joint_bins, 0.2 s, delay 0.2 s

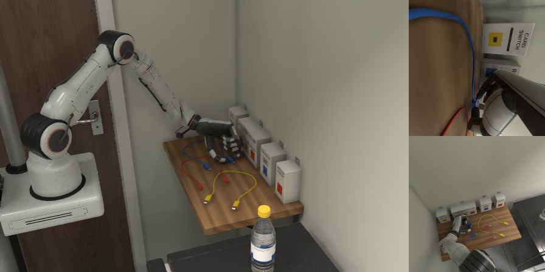R joints -33 52 95 108 -67 -86, 692 139 10, 15 -80 -58, 98 18 0, 12, tips 24 43 154, 25 91 156, 9 62 106, -14 57 94, -30 55 85. Torso joints 578. Base. Camera 176 -1283 936, 24 85 -47, 95 -30 -4

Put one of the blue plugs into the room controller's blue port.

128 129 128 127 128 129 7 128 128 128 129 127 128 128 128 128 128 128 128 128 128 128 128 128 128 128
